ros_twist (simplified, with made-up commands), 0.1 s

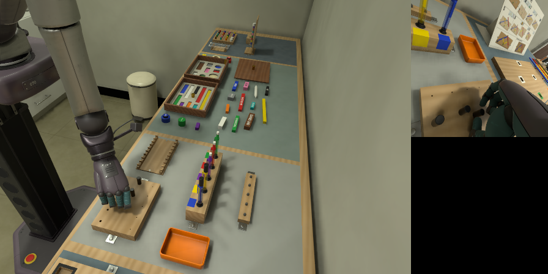R 453 -159 32, 0 0 -100, 70 -72 0, 11, tips 17 28 107, 17 66 108, 6 44 74, -10 40 66, -21 39 60. Base. Camera 752 -544 649, -16 75 -64, 97 25 5

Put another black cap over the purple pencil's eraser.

twist: {linear: {x: 0.000, y: 0.000, z: 0.000}, angular: {x: 0.00, y: 0.00, z: 0.00}}
gripper: {position: 0.007}
thumb: {thumb_x: -0.001, thumb_y: 0.047, thumb_z: -0.004}
index: {index_x: 0.013, index_y: -0.052, index_z: 0.003}
middle: {middle_x: 0.000, middle_y: 0.000, middle_z: 0.000}
ring: {ring_x: 0.000, ring_y: 0.000, ring_z: 0.000}
little: {little_x: 0.000, little_y: 0.000, little_z: 0.000}
cmd_vel: {linear: {x: 0.000, y: 0.000}, angular: {z: 0.00}}
